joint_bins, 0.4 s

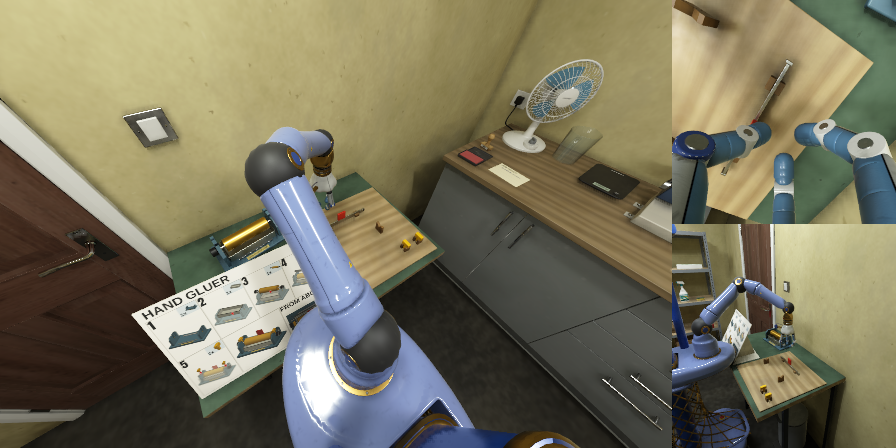R joints -12 46 -50 91 38 62 -48, 535 -180 133, 0 0 -100, 100 0 0, 23, tips 0 -21 145, 16 9 144, -16 9 144. Torso joints 579. Base. Camera 4 110 749, 53 -34 -77, -54 -84 0

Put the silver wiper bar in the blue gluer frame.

155 137 136 126 132 120 110 59 128 126 129 131 130 130 124 130 130 128 128 128 128
